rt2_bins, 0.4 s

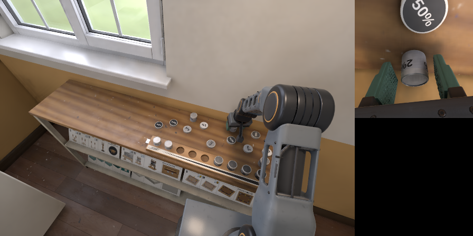R 582 39 34, 24 6 -97, -25 97 -1, 54. Base. Camera 14 186 718, 62 16 -77, 25 -97 0

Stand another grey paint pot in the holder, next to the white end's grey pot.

0 128 128 128 128 128 128 189 128 128 128
